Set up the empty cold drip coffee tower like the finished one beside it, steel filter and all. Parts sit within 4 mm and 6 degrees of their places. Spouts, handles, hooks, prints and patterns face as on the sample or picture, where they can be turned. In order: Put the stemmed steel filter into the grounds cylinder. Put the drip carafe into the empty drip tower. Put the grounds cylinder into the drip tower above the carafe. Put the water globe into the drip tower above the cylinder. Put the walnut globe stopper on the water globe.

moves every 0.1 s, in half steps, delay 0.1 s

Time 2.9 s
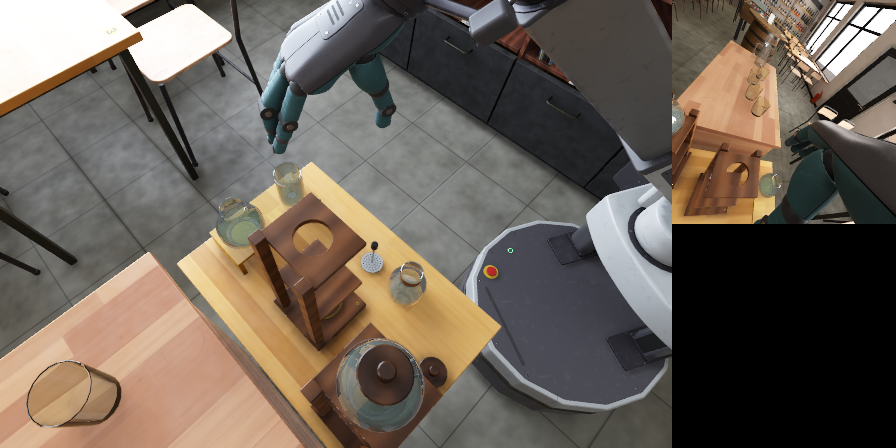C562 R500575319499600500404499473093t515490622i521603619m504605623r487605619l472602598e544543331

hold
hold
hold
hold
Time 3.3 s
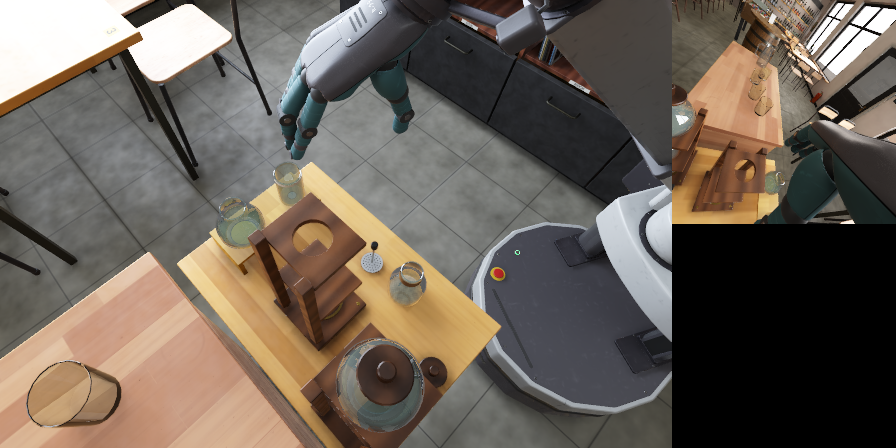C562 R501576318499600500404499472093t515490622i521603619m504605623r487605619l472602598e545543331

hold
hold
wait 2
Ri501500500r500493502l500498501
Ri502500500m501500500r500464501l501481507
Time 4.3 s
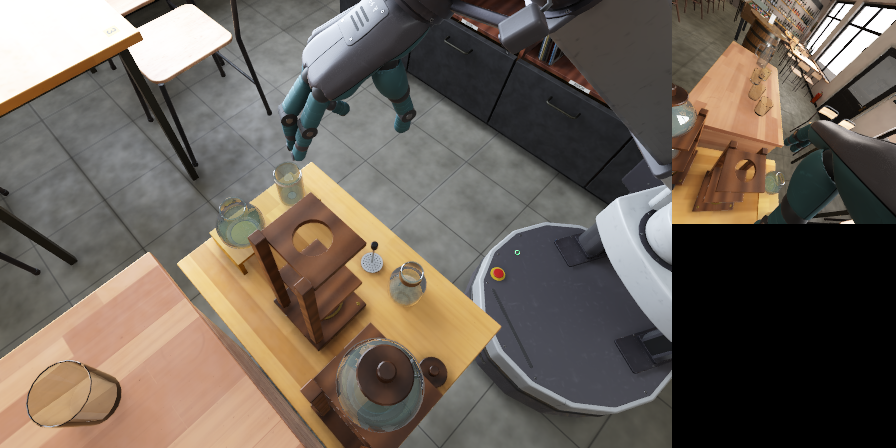C562 R501576318499600500404499472093t515490622i523603619m506605623r490539598l478546595e546543331

Rl502495488
Rr500499495l502498494
R503514505t500504500i500497501m500496500r500500497
R509534511t500507500i500494502m500493500
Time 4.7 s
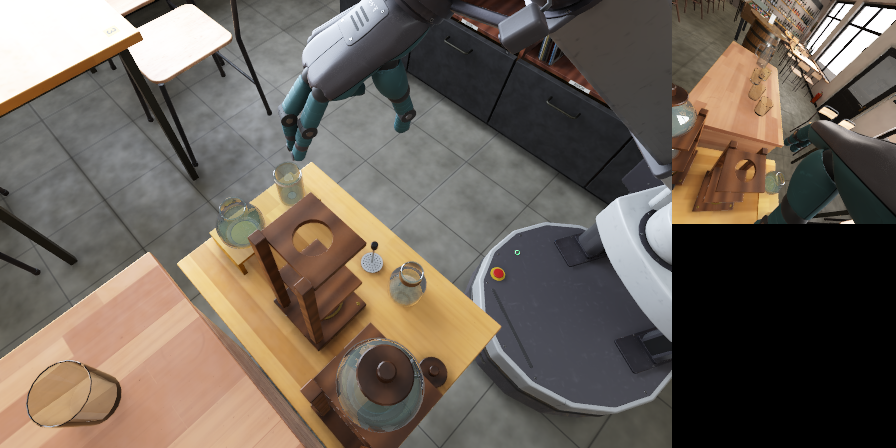C562 R501576318499600500404499472093t515490622i523603619m506605623r491531580l481533572e546543331

R517558517500502500500t500510500i500491503m500490500
R523578523500504500500t500511500i500492502m500489500
R526590525t500511500i500491502m500489500
R527594527501502499500t500511500i500491501m500489500
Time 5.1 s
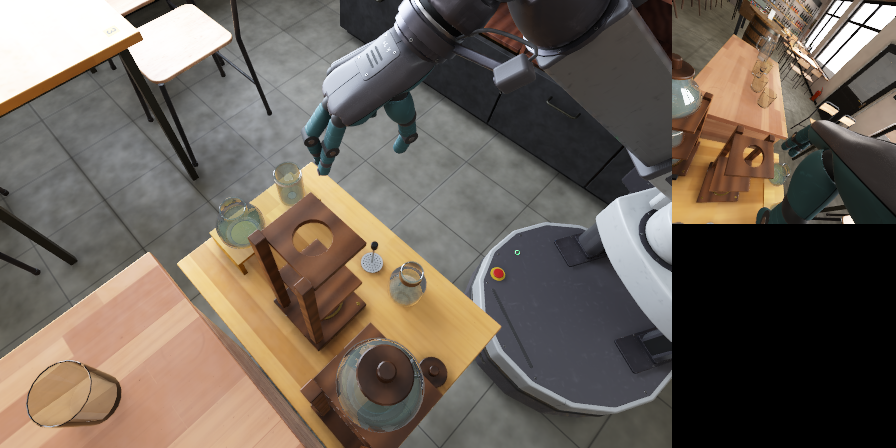C562 R506590322499600499403499474076t515502622i523593622m506593623r491532578l482532571e550554333

R527594527501504499500t500510500i500490501m500489500
R527594527t500507500i500490500m500489500
R524596524500502500500t500505500i500489500m500495500
R518596519500504500500t500505500i500497500m500495500
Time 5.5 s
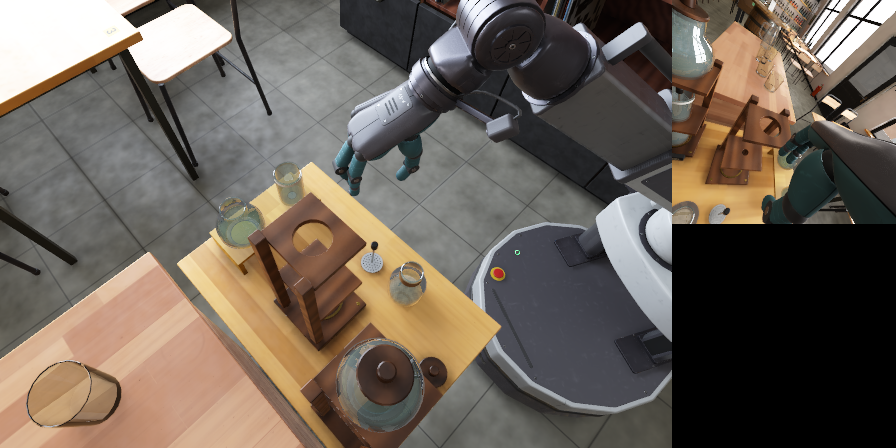C562 R512611328499600500403499476051t515514622i523581623m506579623r491532578l482532571e558574338

R512600513501504499500t500506500i500496500
R508600509t500498500
R505600507501502499500t500502499i500494500m500495499r500499497l501500498
R503600505500504500500t500499500i500499500m500499500r500499500l500501500
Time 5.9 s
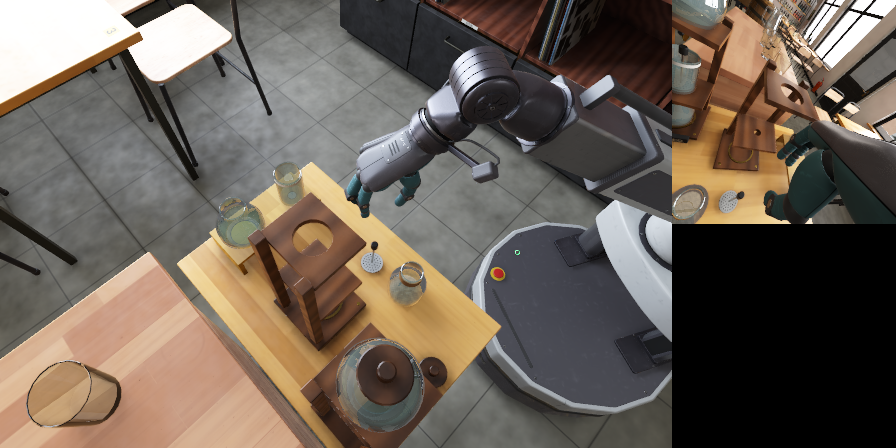C562 R515636331500600500402500478042t515517622i523574623m506575623r492531578l482532570e563598340

R502600504t500503500
R502594504500502500500t500503500i500499500m500499500r500500501l500500501
R501578501t500502500i500501500m500501500
R501556501501502499500
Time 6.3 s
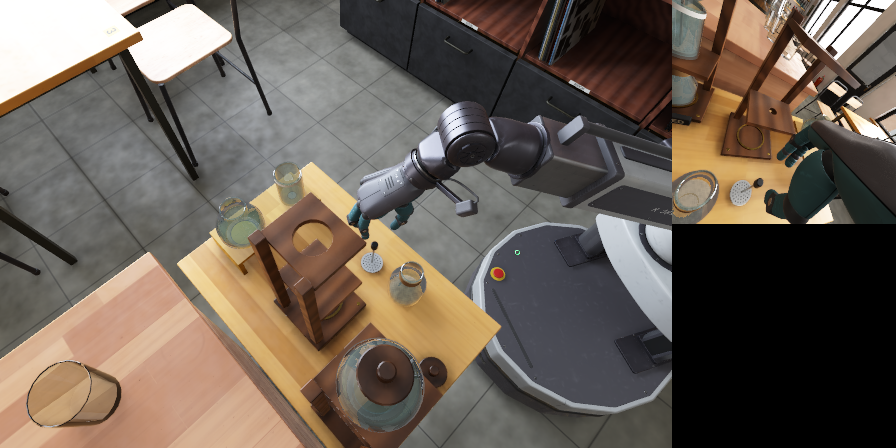C562 R515655332500600500402500480039t515520622i523574623m506573623r492531578l481532570e565612341

R501532501i500501500
R499512501
hold
hold
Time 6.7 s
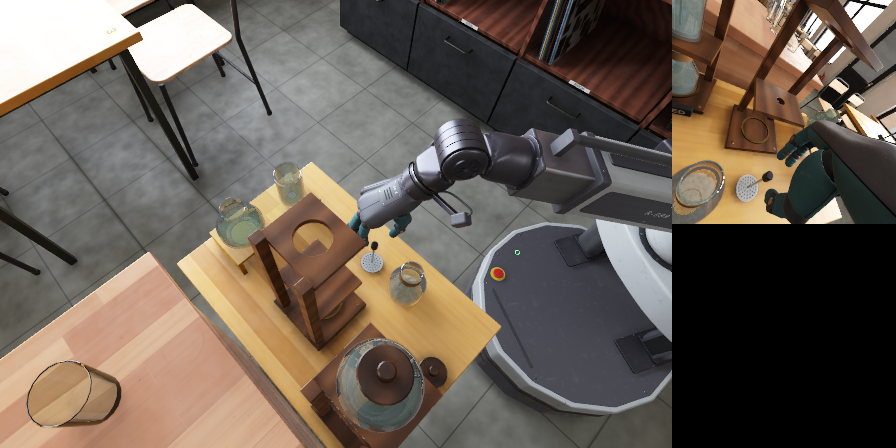C562 R516661332500600500402500481040t515520622i523575623m506575623r492531578l481532570e566619340

R499502499t500501500i500499500
R497516497t500504500i500495500m500496500
R497532497t500505500i500494500m500495500
R496536499t500505500i500494500m500495500
R496532499t500504500m500496500
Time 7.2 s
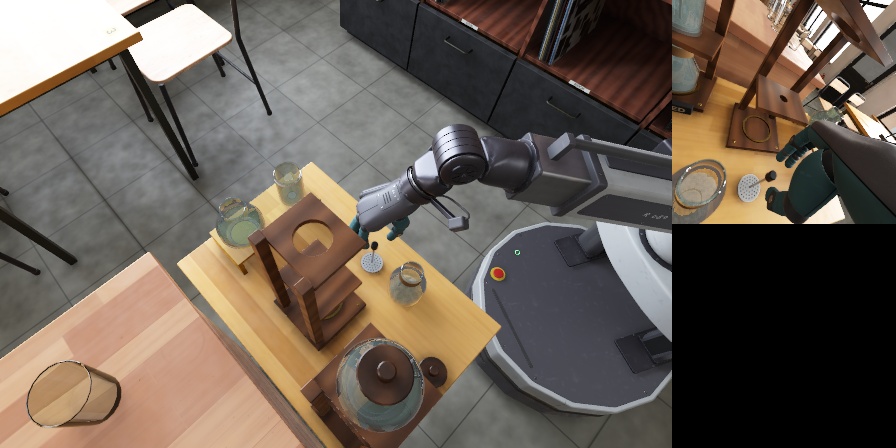C562 R515665332500600500402500481033t515523622i523571623m506572623r492531578l481532570e565622340

R499518499t500503499i500497499m500498499r500500499
R499506499t500507498i500495499m500496499r500500497l501500498
Rt499501500i501500500m500499500r500501500l501500501
Rt500502500i500499500m500499500r499500500l501500500
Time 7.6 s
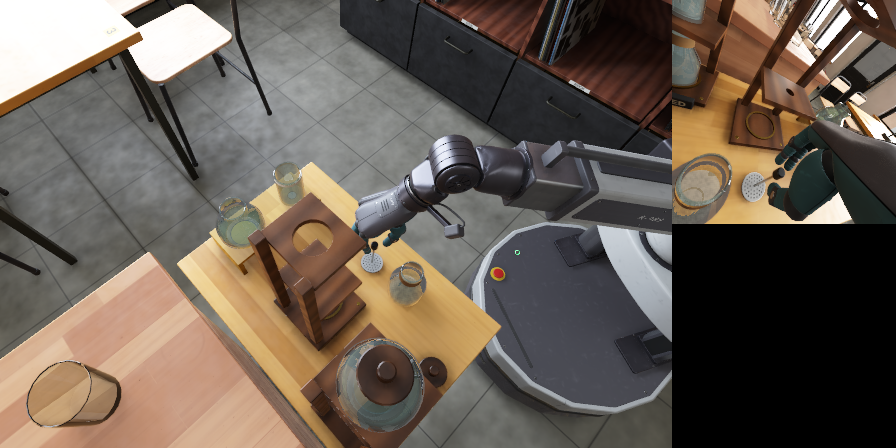C562 R515669331500600500402500481021t516530621i523565622m506567622r492531577l482532569e565626340

Rt500498501i500502501m500501501r500500501l500501501
Rt500502500i500498500m500497500
Rt500504501i500496500m500496501
Ri500494499m500495500
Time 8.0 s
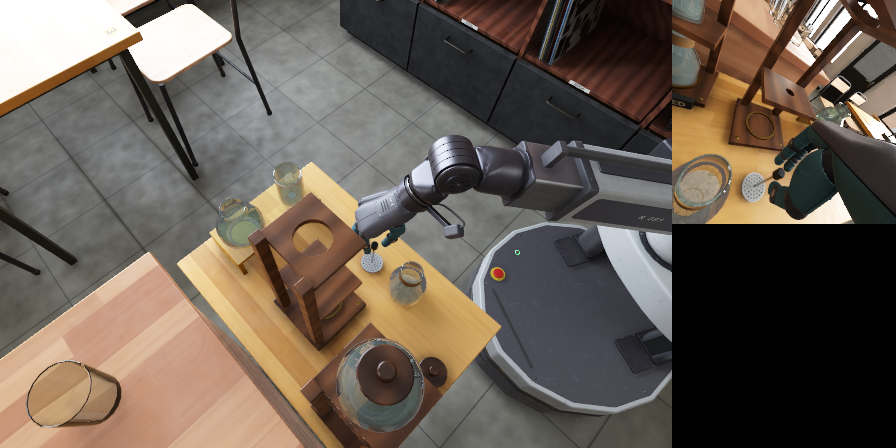C562 R515669331500600500402500481020t515530622i524565623m506565623r492531578l482533570e565626340

Rt500504500m500495500
Rt500505500i500497500m500495500
Rt500505500m500495500
Rt500504500
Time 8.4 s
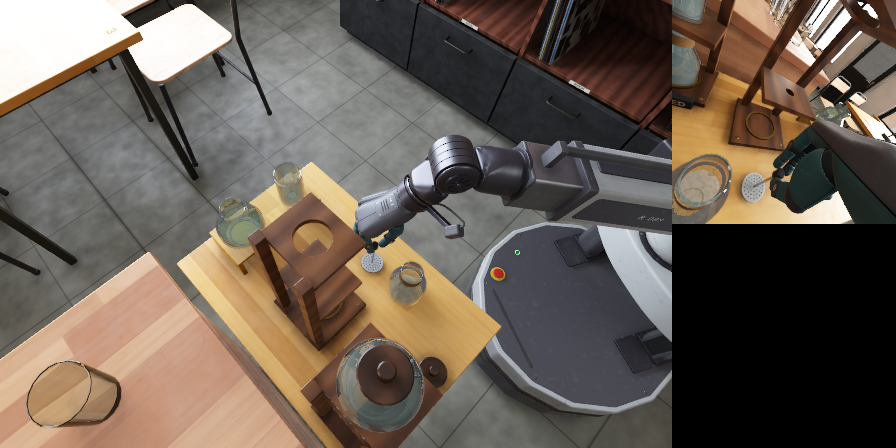C562 R515669331500600500402500481009t515535622i524560622m506559623r492531578l482533570e565626340

Rt499500500i500497500m500499500
Rt500505498i500498500m500497499r500500498l501499499
R499500501r500499496l501499497
R499490501t500507498m500496499r500499496l501499496
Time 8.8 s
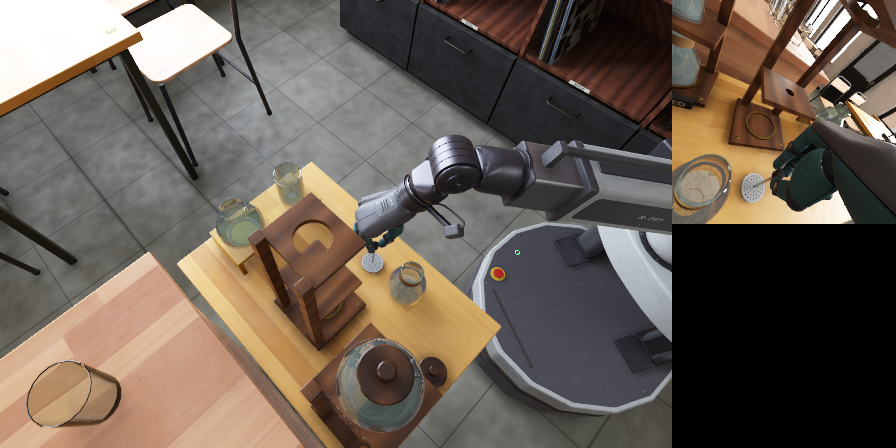C562 R515669331500600500402500481007t515536622i524558622m506558623r492531577l482532569e565626340

R500480500t500506498i499498499m500496498r500499496
R499474499r500499496l501500497
R497472500r500499496
R499482501
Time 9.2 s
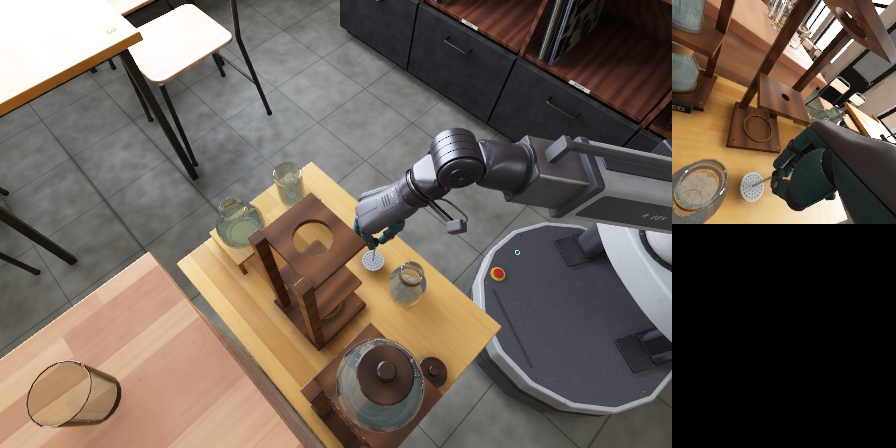C562 R515664331500600500402500481006t515537622i523559622m506558623r492530572l483531564e565621340

hold
hold
hold
R486486509
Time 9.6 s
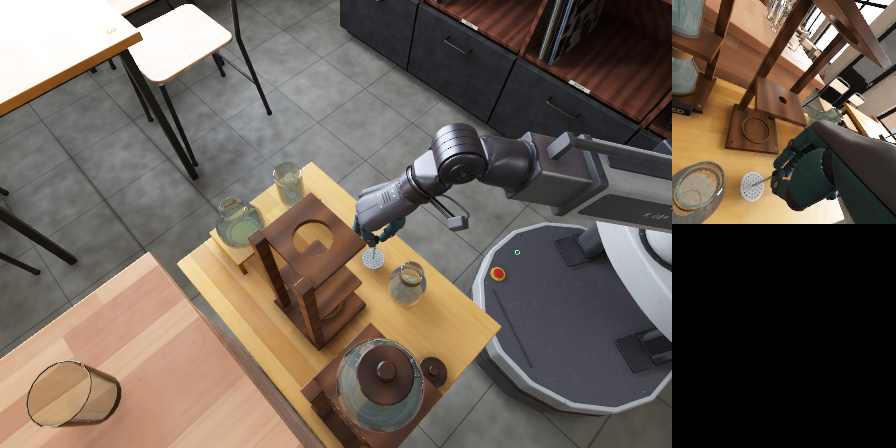C562 R515663331500600500402500481006t515537622i523559622m506558623r492530571l483531564e565621340

R471470520
R458456532
R449446543
R442438547
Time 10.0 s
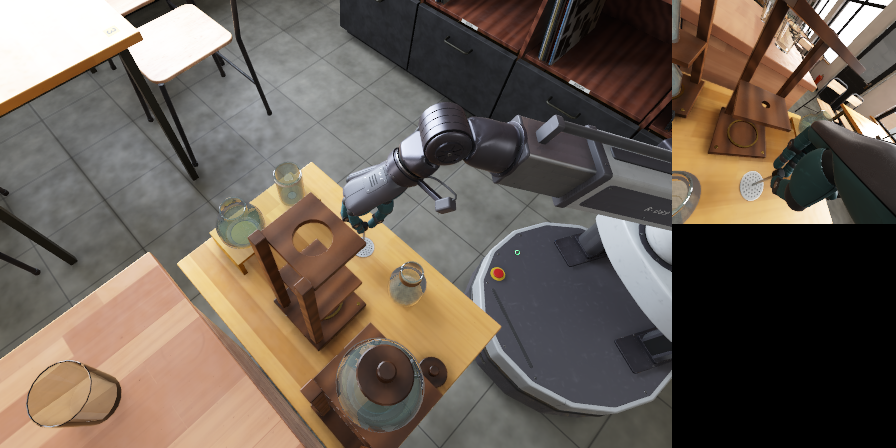C562 R508655337500600500402500481006t515537622i523559622m506558623r492530571l483531564e559615343

R436432550501500501500
R435432552503500500500
R435434552
R436438550501500501500
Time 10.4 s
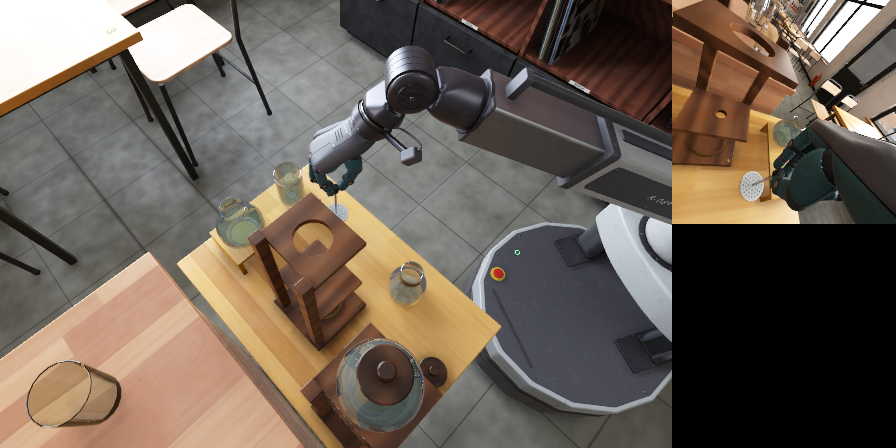C562 R493638350501600501402501481006t515537622i523559622m506558623r492530571l483531564e541598355

R436446550
R436460548501500501500
R440476543503500500500
R450492535
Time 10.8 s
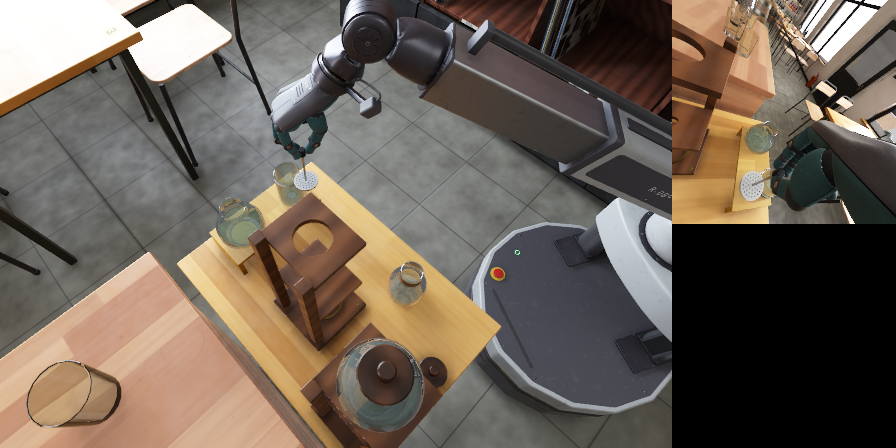C562 R481630359500600502402501481006t515537622i523559622m506558623r492530571l483531564e531591362

R459506528
R471516520
R481518512
R490512505
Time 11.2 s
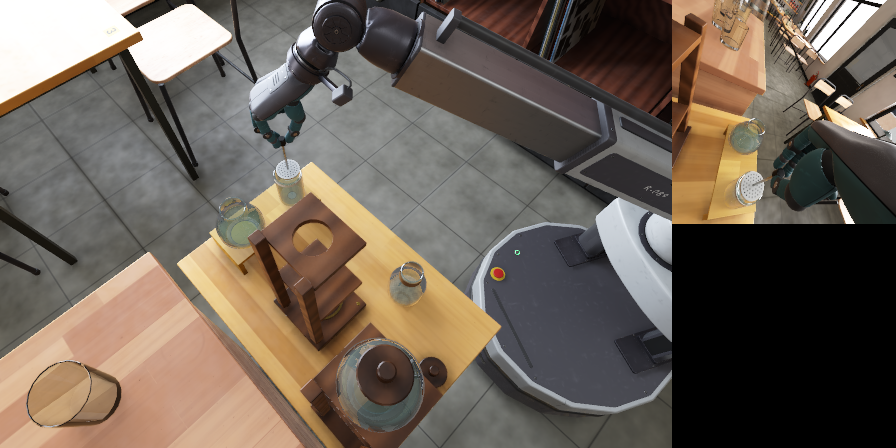C562 R473631365501600503402501481006t515537622i523559622m506558623r492530571l483531564e522590368

R497504500501500501500
R500500500
hold
hold
R501504499
